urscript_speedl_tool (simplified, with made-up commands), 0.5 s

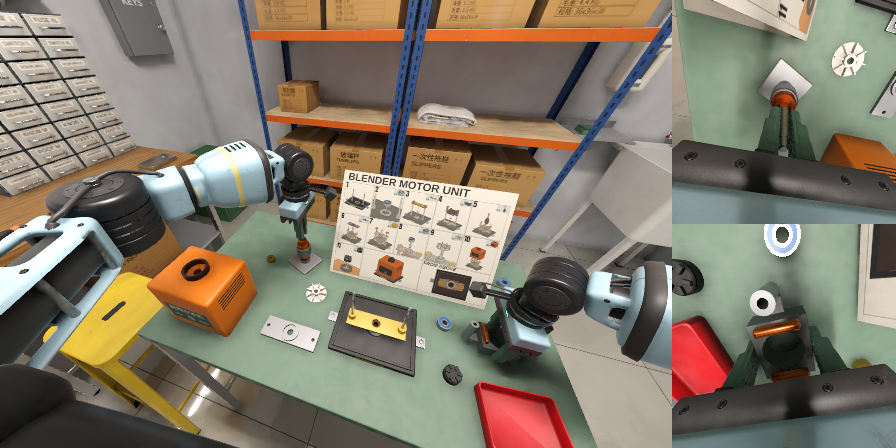R 352 514 213, 0 100 0, 30 0 95, 58. L -97 423 469, -1 100 0, -30 0 -95, 11. Base. Head 12 40. Camera 1346, 0 64 77, 100 0 0

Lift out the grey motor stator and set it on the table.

right: speedl(in_tool([0.000, 0.000, 0.029, 0.00, 0.00, 0.00]), a=5)
right: rq_move(144)
left: speedl(in_tool([0.000, -0.001, -0.001, 0.00, 0.01, 0.00]), a=5)
left: rq_move(183)
set_base([0.000, 0.000, 0.000])
set_head([0.00, 0.00])
